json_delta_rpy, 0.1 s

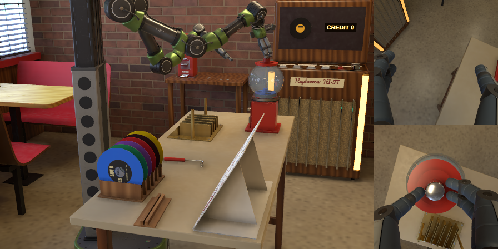R 759 62 388, 34 3 -94, 15 -99 2, 33, tips 0 -26 145, 12 24 147, -12 24 146. L 599 503 312, 74 10 -67, 14 -99 0, 126, tips 0 74 145, 12 -72 147, -12 -72 147. Base. Camera 420 -2177 690, -3 96 -28, 100 2 -2

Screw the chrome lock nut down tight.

{"right": {"position": {"x": 0.5, "y": -0.3, "z": 0.1}, "rotation": {"roll": 0.0, "pitch": 0.1, "yaw": 8.0}, "grip": 0.25}}
